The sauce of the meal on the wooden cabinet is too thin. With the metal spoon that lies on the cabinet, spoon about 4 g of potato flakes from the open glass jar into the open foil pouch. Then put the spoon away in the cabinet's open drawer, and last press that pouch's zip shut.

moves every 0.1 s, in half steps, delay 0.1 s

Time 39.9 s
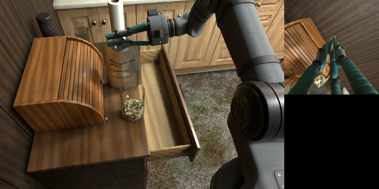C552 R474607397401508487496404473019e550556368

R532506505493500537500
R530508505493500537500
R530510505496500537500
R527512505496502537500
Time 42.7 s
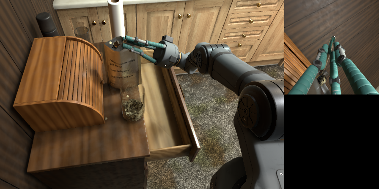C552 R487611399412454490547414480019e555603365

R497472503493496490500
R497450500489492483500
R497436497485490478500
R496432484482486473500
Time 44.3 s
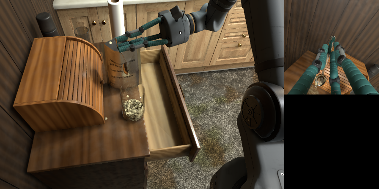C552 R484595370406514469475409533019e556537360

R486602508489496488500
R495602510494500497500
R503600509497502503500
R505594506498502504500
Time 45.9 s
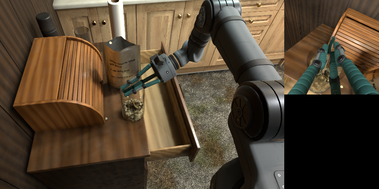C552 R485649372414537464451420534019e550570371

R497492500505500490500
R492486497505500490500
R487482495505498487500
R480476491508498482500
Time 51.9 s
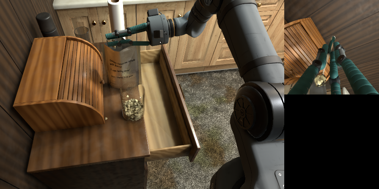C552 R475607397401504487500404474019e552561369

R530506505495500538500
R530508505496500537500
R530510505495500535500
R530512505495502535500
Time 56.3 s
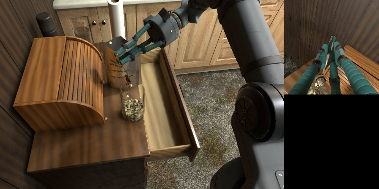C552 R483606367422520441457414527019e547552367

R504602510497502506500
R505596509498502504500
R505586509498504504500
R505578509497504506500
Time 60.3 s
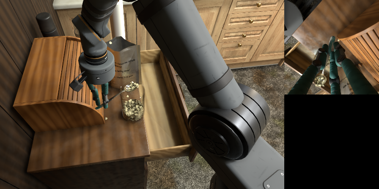C552 R465644355495600496401494487019e497526330

R497458511504494493500
R494442520507492490500
R489438532507490490500
R486442541509488492500
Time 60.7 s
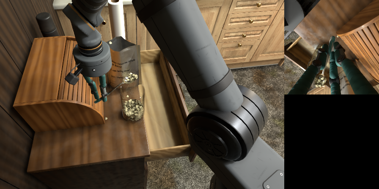C552 R465635358500600500401500483019e498523327

R483452552507486493500
R477464560504486496500
R474480566501488499500
R472492570501490501500
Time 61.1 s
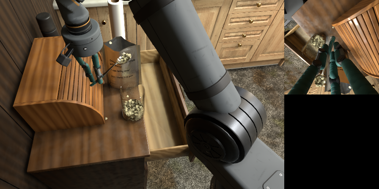C552 R461624368504600504404505473019e496525328

R472498573501490504500
R471498571501488510500
R472490567499488523500
R478484559498492532500
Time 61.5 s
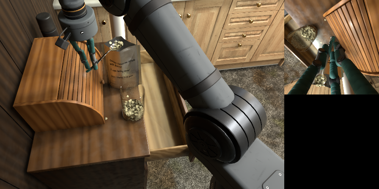C552 R455623384501600504406503465019e492537337

R489476538493496537500
R497472520492498538500
R503472509492500538500
R508474503492500538500
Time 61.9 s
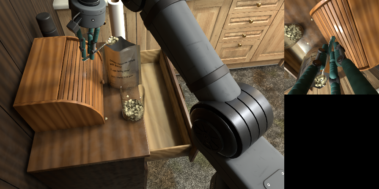C552 R452619392476597499410478462019e502538345

R513476502493500539500
R514478503493500539500
R517480503493500539500
R520480503495500538500
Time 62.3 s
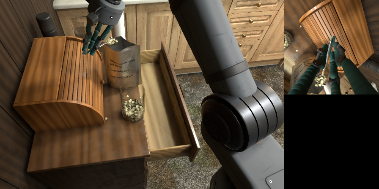C552 R454614393450586493421451463019e516531348

R523484504495500538500
R524486505495500538500
R525486504493500539500
R525488504493500537500
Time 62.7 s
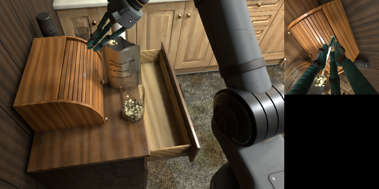C552 R459610394427568490439429465019e529531352

R527490505495500538500
R528492504495500538500
R530494505495500538500
R531494507496500537500
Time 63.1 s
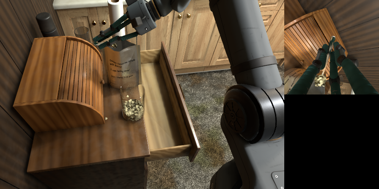C552 R465608395411544488462413469019e540538359

R532496505496500537500
R532498505495500538500
R532500505495500538500
R532504505495500538500
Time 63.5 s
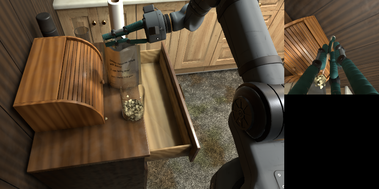C552 R472607396402516487488405472019e549551366

R532506505495500538500e532596514
R532506505495500538500
R535508505495500538500
R530510505495500538500
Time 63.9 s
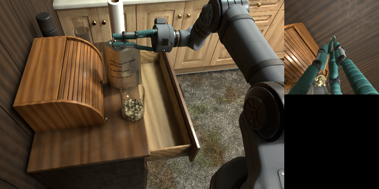C552 R479608397402487487516404476019e555572370

R525512506496502537500
R524512505496504534500
R518510502495504527500
R511506500497502517500
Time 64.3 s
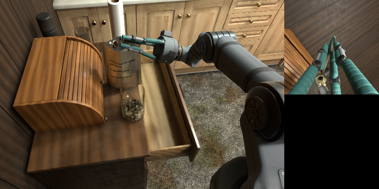C552 R485611398409461488541411479019e556597367

R504502502498502507500
hold
hold
hold
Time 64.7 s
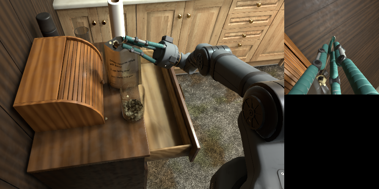C552 R487611399412454490547414480019e556604364

hold
hold
hold
hold
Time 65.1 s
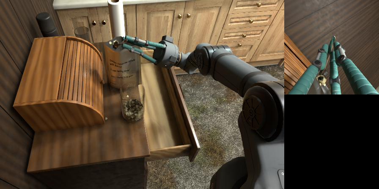C552 R487611399412454490547414480019e556604364

hold
R499486501497500497500
R494470503492502494500
R492452500486502488500
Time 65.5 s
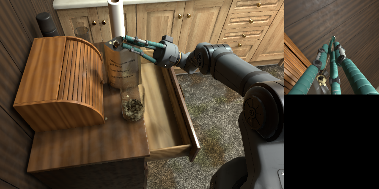C552 R486610399411454491547414481019e556601365

R490438495479502484500e509372516
R489434486477502481500
R492436474474504478500
R493444463472504476500
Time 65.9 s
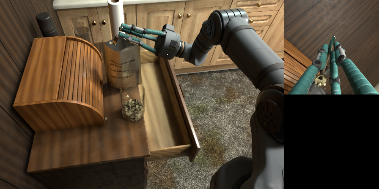C552 R484598398407464500536407493019e557574368

R494454453471502478500
R499466443472502479500
R503476436472504479500
R503490436471504478500
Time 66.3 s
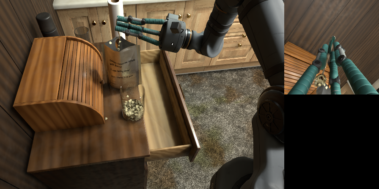C552 R484588388402483510518402512019e558545362

R500506442471504478500
R494528456471504478500
R490548469471504478500
R485570487471504478500
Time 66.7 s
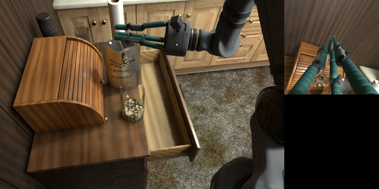C552 R484589376401503517503406533019e558529352

R483588502472504479500
R486598511481504488500
R494602514492504500500
R503602509498502507500
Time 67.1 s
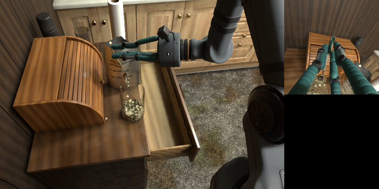C552 R480610375403518517493414551019e552541361

R507598504500502508500
R508590500501500507500
R507582499501500504500
R509570497501502504500
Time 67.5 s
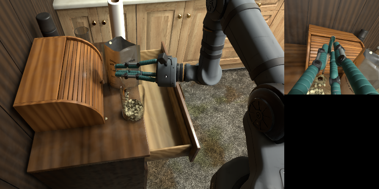C552 R481629376402512517499414551019e552561368

R509558497501502504500
R509546497500500500500
R507536499499500493500
R506528500498500480500
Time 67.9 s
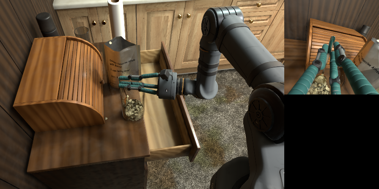C552 R483642376402508518502414551019e554577369

R503524500495500469500
R504520499493500466500
R509516497494500470500
R509514497497500476500
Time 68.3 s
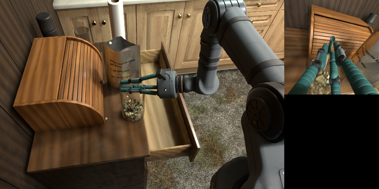C552 R484648376405527517486417553019e553569369

R506510500496500481500
R500504500496500484500
R499496499498500489500
R494488500498500489500
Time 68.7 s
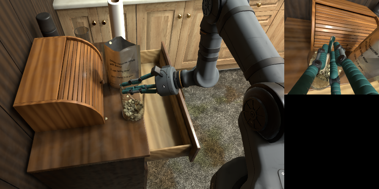C552 R485650375411542516473421556019e550560368

R490482501498500489500
R481478504496500481500
R472476505497500476500
R464478506495500469500
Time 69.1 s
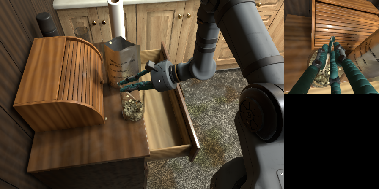C552 R483646376415551515466425557019e545550365

R462482506494500464500
R462488506493500463500
R464492506494500464500
R467498506494500464500
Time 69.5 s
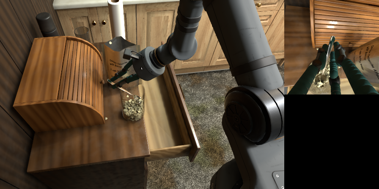C552 R475643377431571512448439560019e531533354

R469502505494500464500
R471504508495502466500
R474504508497502470500
R476506506497502473500
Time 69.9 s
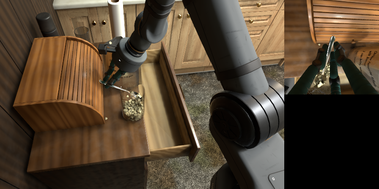C552 R467643378454588508433460562019e515528344

R479510504495502472500
R479512504494502470500
R480512502494500470500
R484506501494500467500
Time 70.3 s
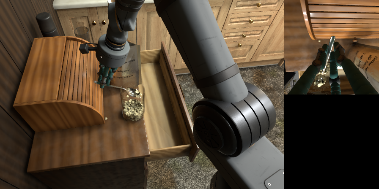C552 R463644379471596505427475564019e506531342

R489500502495502469500
R494494503499502476500
R500492500500500486500
R501494499499500493500
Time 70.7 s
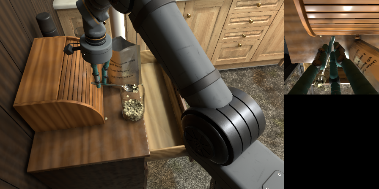C552 R459644380493600502424493565019e494537340

R501498499499500499500
hold
hold
R500500500
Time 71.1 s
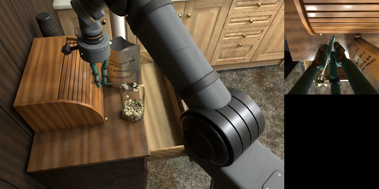C552 R460643380494600501424495565019e494538340

hold
hold
hold
hold
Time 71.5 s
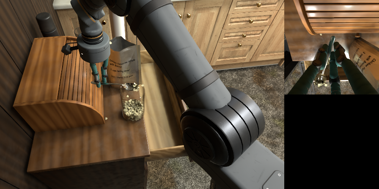C552 R460644380494600501424495565019e494538340

R500498500
R497490497499496499500
R495480494499490496500
R492464491500480492500
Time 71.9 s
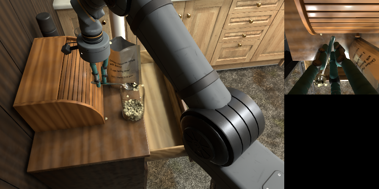C552 R459643380494600501423495564019e494538340

R488452487499470490500
R486448488499466490500
R486452491500464492500
R489458497500464492500
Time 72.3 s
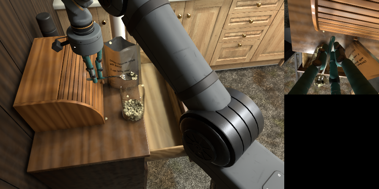C552 R457632377501600500410501544019e491536336

R489464502502464493500
R488472508503462494500
R490478512502462496500
R490486518500464497500
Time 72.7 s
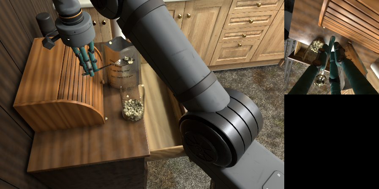C552 R454625378505600502402505520019e489536334

R491492522500464500500
R493498528503462503500
R495500532503462506500
R495498532501464510500
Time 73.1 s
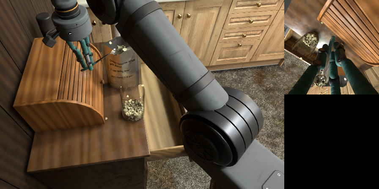C552 R452623383505600505400505492019e488540336

R496494534500468514500
R499488534498472521500
R499484528495478527500
R504478519492486532500
